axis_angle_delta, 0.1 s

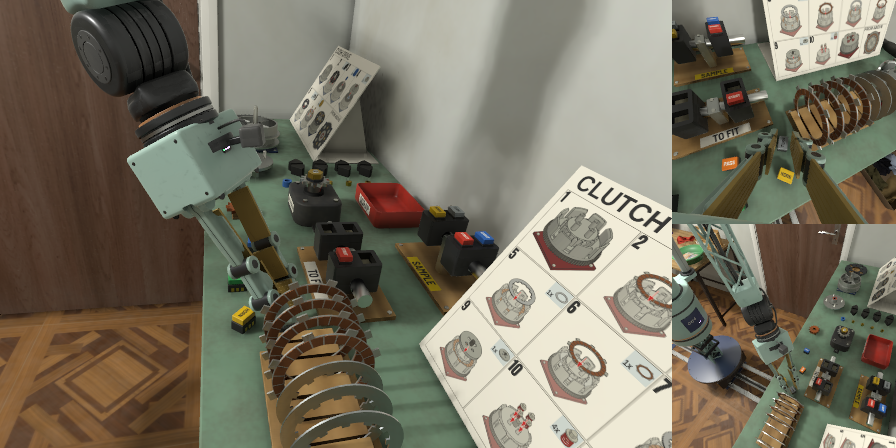R 864 -115 52, 48 -27 -83, -50 -87 0, 27. Camera 783 -545 403, 28 84 -47, 96 -25 11

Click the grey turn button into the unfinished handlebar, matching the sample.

position: 0.4 -0.2 -0.6; rotation: -0.07 -0.93 0.36 0.2
